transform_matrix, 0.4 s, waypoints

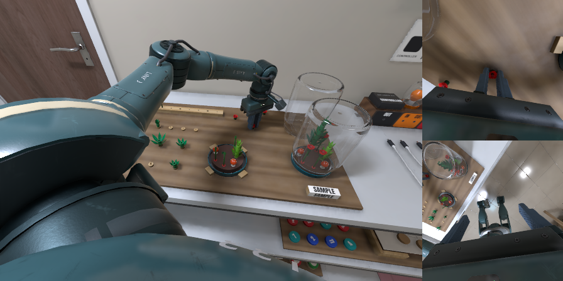R 408 -85 1274, 0 0 -100, 0 -100 0, 110. L 578 346 850, 1 0 -100, -96 27 -1, 17. Base. Head 47 44. Camera 85 60 1296, 49 52 -70, 73 -69 0
right matrix: 1.000 0.000 0.000 0.408 0.000 -1.000 0.000 -0.085 0.000 0.000 -1.000 1.274; gripper: 0.110
left matrix: -0.271 -0.962 0.007 0.578 -0.963 0.271 0.001 0.346 -0.003 -0.006 -1.000 0.850; gripper: 0.017
base: 0.000 0.000 0.000
head: 0.816 0.770

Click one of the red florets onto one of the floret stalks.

left matrix: -0.271 -0.963 0.007 0.578 -0.963 0.271 0.001 0.346 -0.003 -0.006 -1.000 0.858; gripper: 0.013
